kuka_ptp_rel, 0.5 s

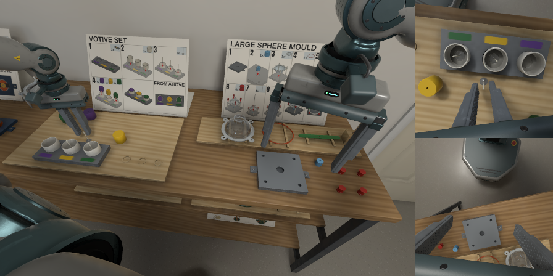R joints 105 18 -81 116 -70 96 -79, 442 -3 1097, 0 0 -100, 0 100 0, 128. L joints 10 113 -38 107 -73 59 -143, 365 663 920, -1 0 -100, -58 82 0, 22. Torso joints 680. Base. Camera 126 41 1406, 61 32 -72, 47 -88 0

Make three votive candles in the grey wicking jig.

R: PTP_REL {A1 0.00, A2 -0.04, A3 -0.01, A4 -0.06, A5 0.00, A6 0.01, A7 -0.01}
L: PTP_REL {A1 0.15, A2 -0.01, A3 -0.30, A4 0.01, A5 -0.15, A6 -0.38, A7 -0.05}
L: GRIP(0.0)
